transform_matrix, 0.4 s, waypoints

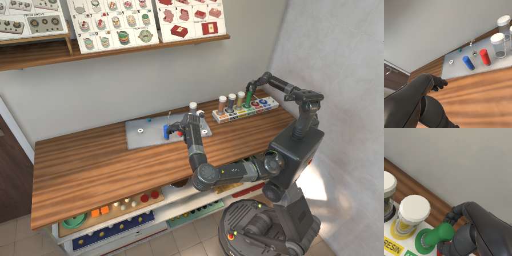R 582 -510 997, 0 3 -100, 94 -34 -1, 38, tips 15 19 125, 24 73 126, 7 72 125, -10 43 56, -22 41 51. L 511 339 1109, 0 0 -100, -100 0 0, 96, tips 15 12 123, 21 -106 124, 4 -106 125, -13 -107 122, -28 -104 102. Base. Camera -201 990 2064, 51 -54 -68, -70 -71 4
right matrix: 0.337 0.942 0.001 0.582 0.941 -0.337 0.029 -0.510 0.028 -0.009 -1.000 0.997; gripper: 0.038; thumb: 0.015 0.019 0.125; index: 0.024 0.073 0.126; middle: 0.007 0.072 0.125; ring: -0.010 0.043 0.056; little: -0.022 0.041 0.051
left matrix: 0.001 -1.000 -0.002 0.511 -1.000 -0.001 0.001 0.339 -0.001 0.002 -1.000 1.109; gripper: 0.096; thumb: 0.015 0.012 0.123; index: 0.021 -0.106 0.124; middle: 0.004 -0.106 0.125; ring: -0.013 -0.107 0.122; little: -0.028 -0.104 0.102
base: 0.000 0.000 0.000

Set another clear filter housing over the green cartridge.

right matrix: 0.288 0.958 0.000 0.593 0.957 -0.288 0.032 -0.468 0.030 -0.010 -0.999 1.046; gripper: 0.069; thumb: 0.015 0.004 0.125; index: 0.024 0.089 0.126; middle: 0.007 0.089 0.125; ring: -0.010 0.041 0.062; little: -0.022 0.039 0.055
left matrix: 0.001 -1.000 -0.002 0.511 -1.000 -0.001 0.002 0.339 -0.002 0.002 -1.000 1.109
